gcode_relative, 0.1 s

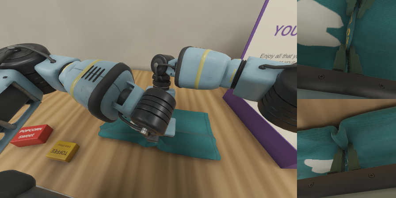R 519 35 18, -34 -1 -94, 0 -100 1, 8. L 439 34 19, 35 0 -94, 1 -100 1, 6. Base. Head 12 42. Camera 240 17 361, 73 16 -67, 21 -98 0

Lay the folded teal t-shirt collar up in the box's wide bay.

T1 G91 G1 X0.5 Y-0.1 Z1.5 A0.3 B0.0 C0.0 S8.1
T2 G91 G1 X-0.6 Y0.0 Z2.6 A0.0 B0.0 C0.0 S4.1
